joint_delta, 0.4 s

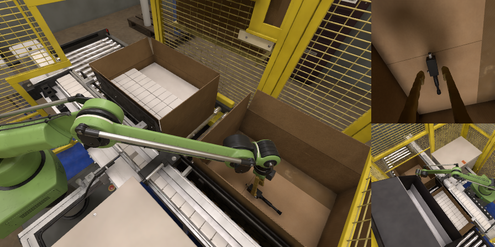R joints 48 72 108 -8 80 45, 717 -814 712, -1 -23 -97, 100 -5 0, 48. Torso joints 137. Camera 310 -747 1515, 45 42 -79, 68 -73 0

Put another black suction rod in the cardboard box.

R498466480497496489500
